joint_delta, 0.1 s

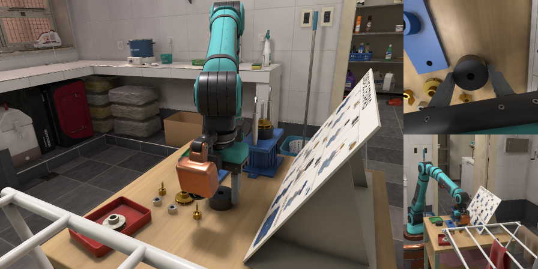R joints -3 18 92 0 71 22, 819 42 827, 0 0 -100, 32 95 0, 57. Camera 1333 107 1170, -91 -18 -36, -18 98 -5

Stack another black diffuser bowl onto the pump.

R500498495500507500490
